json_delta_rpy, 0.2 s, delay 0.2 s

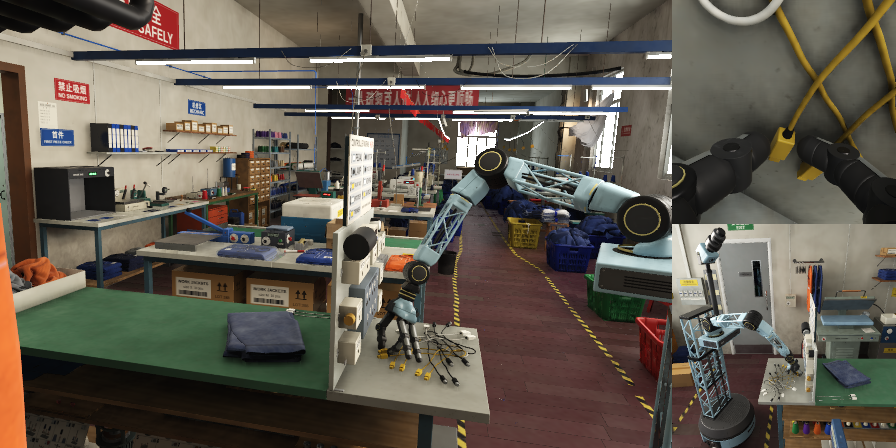R 784 184 25, 20 36 -91, -93 37 -5, 20, tips 0 -23 176, 30 123 159, 0 20 178, -30 125 157. Base. Camera 140 1655 702, 50 -85 -15, -86 -51 3

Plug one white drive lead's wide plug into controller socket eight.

{"arm": {"position": {"x": 0.0, "y": -0.4, "z": -4.7}, "thumb": {"thumb_x": 0.0, "thumb_y": 1.5, "thumb_z": 0.0}, "middle": {"middle_x": 0.0, "middle_y": -1.0, "middle_z": -0.1}}}
